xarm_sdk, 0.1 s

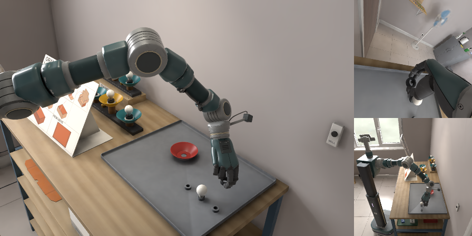R -139 -707 95, 0 0 -100, -97 22 0, 24, tips 15 26 124, 24 64 125, 6 66 125, -10 41 58, -21 40 53. Base. Camera -756 -201 787, 76 -40 -52, -44 -90 3
arm.set_servo_cartesian([-138.9, -707.5, 94.8, 180.0, 0.2, -103.0])
arm.set_gripper_position(216)
arm.move_thumb(14.5, 25.6, 124.0)
arm.move_index(23.6, 64.2, 125.4)
arm.move_middle(6.3, 65.8, 125.5)
arm.move_ring(-9.8, 40.8, 58.3)
arm.move_little(-21.4, 40.3, 52.9)
base.move(0.0, 0.0, 0.0)

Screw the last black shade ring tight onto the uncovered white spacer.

arm.set_servo_cartesian([-138.7, -708.7, 101.9, 180.0, 0.3, -103.0])
arm.set_gripper_position(86)
arm.move_thumb(14.7, 28.1, 124.2)
arm.move_index(23.6, 64.2, 124.4)
arm.move_middle(6.4, 62.9, 124.4)
arm.move_ring(-9.8, 41.8, 59.3)
arm.move_little(-21.1, 40.1, 53.2)
base.move(0.1, 0.0, 0.0)
